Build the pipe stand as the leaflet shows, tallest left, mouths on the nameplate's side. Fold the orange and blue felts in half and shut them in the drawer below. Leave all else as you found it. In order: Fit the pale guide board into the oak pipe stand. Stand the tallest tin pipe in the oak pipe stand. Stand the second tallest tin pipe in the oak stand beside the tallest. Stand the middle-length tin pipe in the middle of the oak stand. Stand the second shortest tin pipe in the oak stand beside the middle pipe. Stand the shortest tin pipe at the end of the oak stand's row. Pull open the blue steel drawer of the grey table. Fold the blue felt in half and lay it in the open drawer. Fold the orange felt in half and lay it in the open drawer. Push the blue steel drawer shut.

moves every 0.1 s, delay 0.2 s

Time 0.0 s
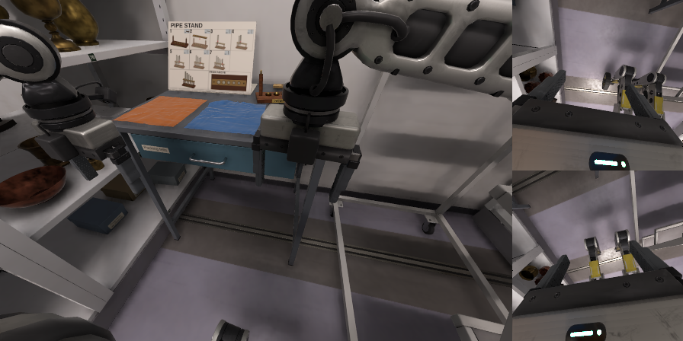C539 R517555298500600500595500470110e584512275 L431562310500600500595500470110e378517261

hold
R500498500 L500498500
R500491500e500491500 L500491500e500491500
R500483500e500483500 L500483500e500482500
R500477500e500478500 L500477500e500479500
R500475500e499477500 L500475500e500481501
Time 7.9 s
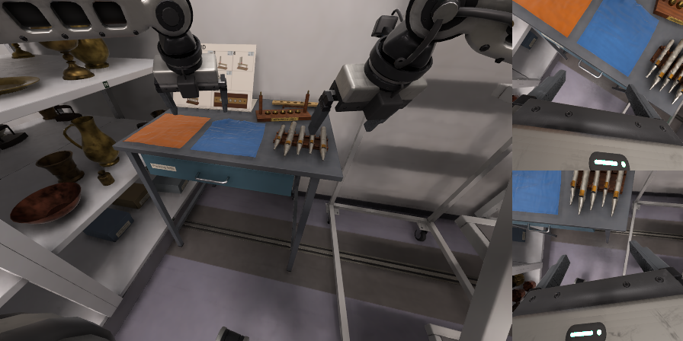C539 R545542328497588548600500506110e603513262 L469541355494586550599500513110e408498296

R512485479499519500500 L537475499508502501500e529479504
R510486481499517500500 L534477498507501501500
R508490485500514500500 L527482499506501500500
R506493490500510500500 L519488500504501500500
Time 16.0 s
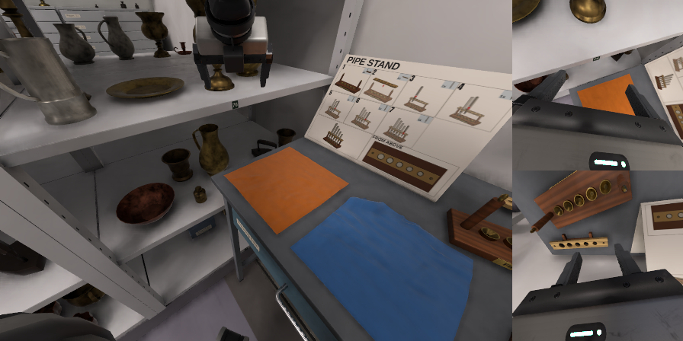C539 R641548304532595505442516580060e624520233 L489527355494577563600500510110e424488298

R525504497506529499500
R525503497507529498500
R525503496507528497500
R524504496506528497500
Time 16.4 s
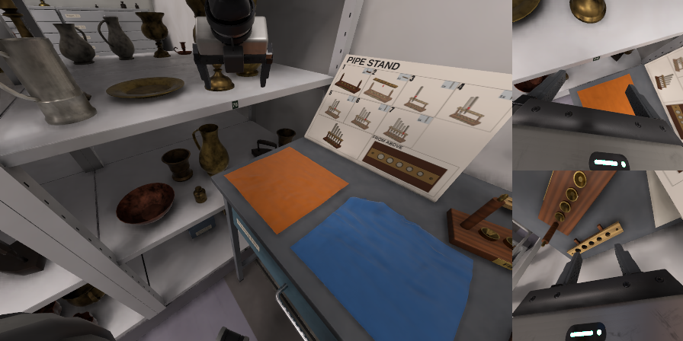C539 R652550302534594500482507598060e624521234 L489528355494577563600500510110e424489298

R524504497506529498500
R525504496507529498500
R525503496507528498500
R525503496507528497500
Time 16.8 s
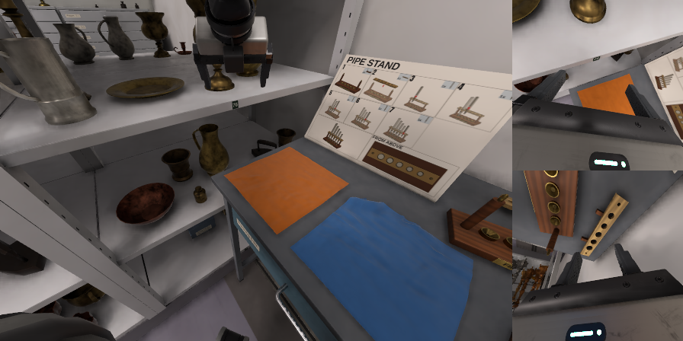C539 R664552300535593493531496595060e622521238 L489527355494577563600500510110e424488298

R524505497506529497500
R523509497506528498500
R521524497506523498500
R518538497504518498500
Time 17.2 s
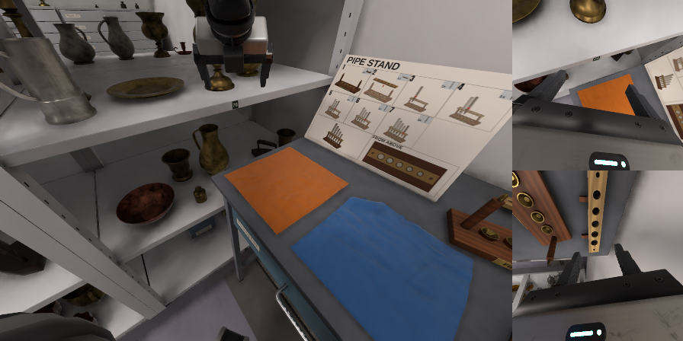C539 R674554298534593487563487576060e618521246 L489527355494577563600500510110e424488298

R512546497502510499500
R505545499501503500500
R502536499
R501525500500500500500
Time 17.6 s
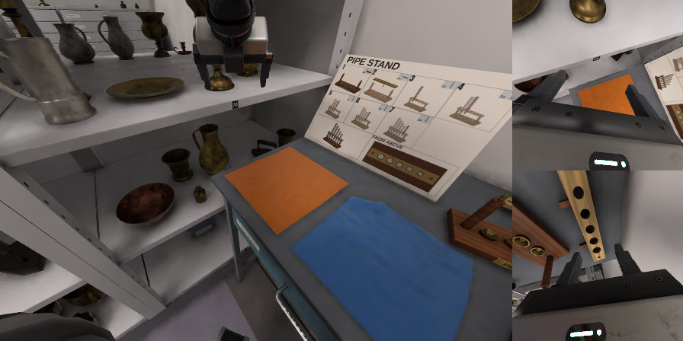C539 R679574297533593485575484564060e618529248 L489527355494577563600500509110e424489298

R500513500
hold
hold
hold
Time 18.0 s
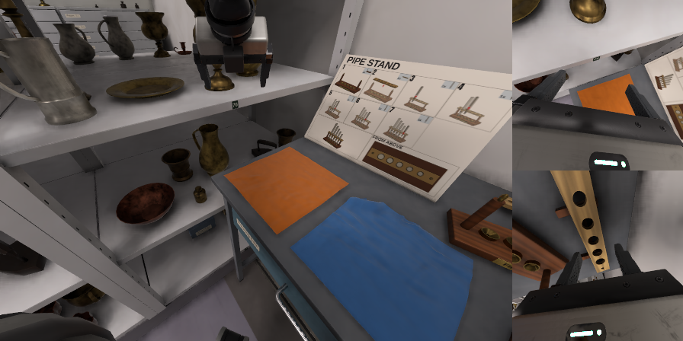C539 R679579297533593485575483564060e619532247 L489527355494577563600500510110e424488298

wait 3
R501510500
R502520500
R501523500
R500521500
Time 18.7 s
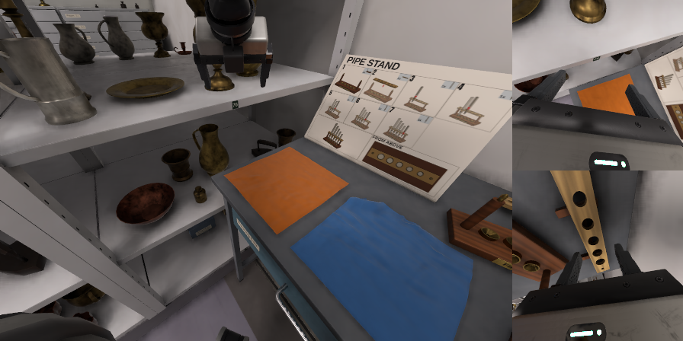C539 R679582297533593485575483564060e619534247 L489527355494577563600500510110e424489298

R500516500
R500512501
hold
hold
